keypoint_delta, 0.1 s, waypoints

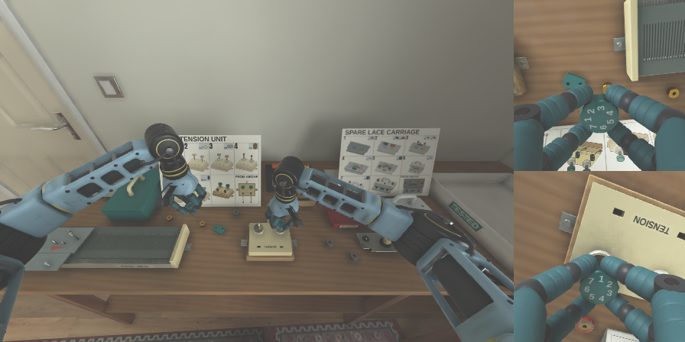R 81 504 327, 0 100 0, -94 0 -34, 2, tips 20 -9 130, 19 9 130, -19 12 131, -19 -11 130. L -201 414 325, 1 100 0, -99 1 12, 9, tips 19 13 131, 19 -13 130, -19 -13 131, -19 15 131. Base. Head 0 40. Camera 597, 0 65 76, 100 0 0

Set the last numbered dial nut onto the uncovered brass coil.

R500500499496501498503501506t499507497i500492496m500488495r500510496 L500500499510499500491499502t500497499i500503499m500505498r500495498 B500500500 E495498
